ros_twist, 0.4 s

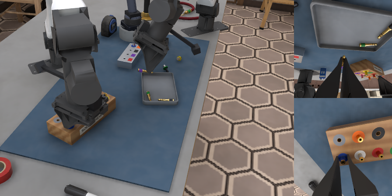R 418 -392 50, -1 0 -100, -49 87 0, 19. L 315 -108 61, -12 -50 -86, 89 -44 14, 5. Camera 1022 -548 583, -68 42 -60, 50 87 4

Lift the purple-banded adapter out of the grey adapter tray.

right_twist: {linear: {x: 0.000, y: 0.007, z: 0.046}, angular: {x: 0.03, y: -0.01, z: -0.02}}
right_gripper: {position: 0.018}
left_twist: {linear: {x: 0.047, y: -0.082, z: 0.056}, angular: {x: -0.68, y: 0.04, z: 0.57}}
left_gripper: {position: 0.000}
